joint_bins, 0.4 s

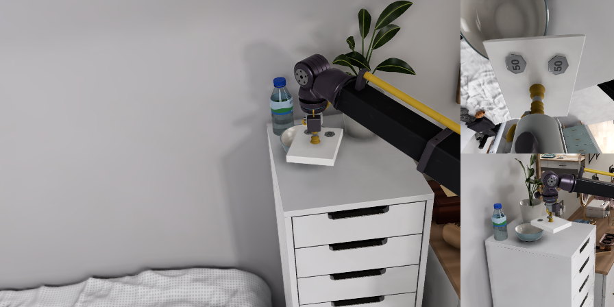R joints 7 105 176 202 0 -105 49, 872 -94 100, 0 0 -100, -83 -56 0, 0. Torso joints 703. Camera 237 764 768, 63 -56 -54, -72 -68 -13

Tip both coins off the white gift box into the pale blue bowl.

126 123 160 159 133 145 162 0 128
